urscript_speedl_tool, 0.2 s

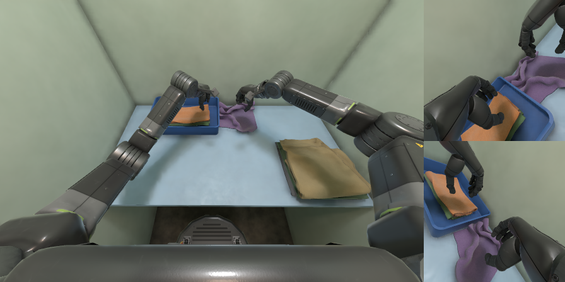R 149 448 545, -7 99 13, -48 -15 86, 40, tips 15 19 124, 21 74 125, 4 75 125, -13 75 122, -28 77 109. L -35 448 557, 5 99 14, -33 15 -93, 40, tips 15 -19 125, 21 -74 125, 4 -75 125, -12 -75 122, -27 -77 109. Base. Head 0 52. Camera 595, 0 80 59, 100 0 0

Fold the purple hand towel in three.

speedl(in_tool([-0.097, -0.161, 0.020, 0.17, 0.07, -0.29]), a=5) # right
rq_move(158) # right
set_thumb([-0.001, 0.025, 0.000]) # right
set_index([0.000, -0.010, 0.000]) # right
set_middle([0.000, -0.008, 0.000]) # right
set_ring([0.000, -0.002, -0.005]) # right
set_little([0.000, 0.000, 0.000]) # right
speedl(in_tool([0.209, -0.011, 0.039, -0.18, 0.05, 0.18]), a=5) # left
rq_move(149) # left
set_thumb([0.000, 0.000, 0.000]) # left
set_index([0.000, 0.000, 0.000]) # left
set_middle([0.000, 0.005, 0.000]) # left
set_ring([0.000, 0.000, 0.000]) # left
set_little([0.000, 0.000, 0.000]) # left
set_base([0.000, 0.000, 0.00])
set_head([0.00, 0.00])
